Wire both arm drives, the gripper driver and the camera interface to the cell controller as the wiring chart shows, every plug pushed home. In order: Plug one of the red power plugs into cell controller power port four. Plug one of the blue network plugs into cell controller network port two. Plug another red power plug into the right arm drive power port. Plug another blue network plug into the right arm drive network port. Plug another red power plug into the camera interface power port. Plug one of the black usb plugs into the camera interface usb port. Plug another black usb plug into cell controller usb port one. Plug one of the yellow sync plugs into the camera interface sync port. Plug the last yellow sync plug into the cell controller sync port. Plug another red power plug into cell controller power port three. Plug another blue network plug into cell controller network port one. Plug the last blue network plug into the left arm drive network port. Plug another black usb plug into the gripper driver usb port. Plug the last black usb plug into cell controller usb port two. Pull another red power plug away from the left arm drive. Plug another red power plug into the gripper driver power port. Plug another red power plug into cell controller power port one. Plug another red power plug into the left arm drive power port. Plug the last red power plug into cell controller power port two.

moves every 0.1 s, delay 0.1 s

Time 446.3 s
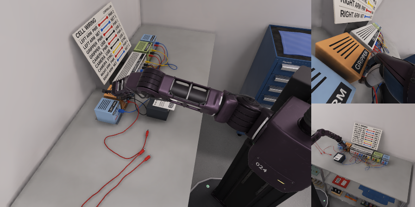C547 R457697438493600501525500597006t506528604i518546606m505547605r492536547l481535542e494614377

R493499500
R492499498
R491499495
R490500494
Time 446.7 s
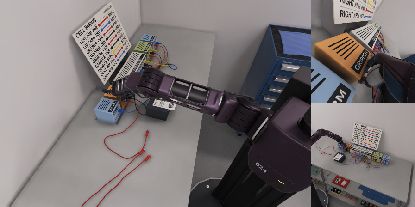C547 R457697438493600501525500597005t506528604i518546606m508547605r492536547l481535542e494614377

R490502494
R490502495
R491501497
R491500498
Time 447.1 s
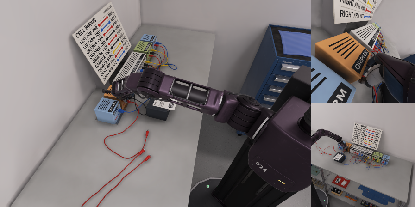C547 R457697438494600502525500597005t506529604i518546606m508547605r492536547l481535542e494614377

hold
hold
R493500497
R496500497
R499500497
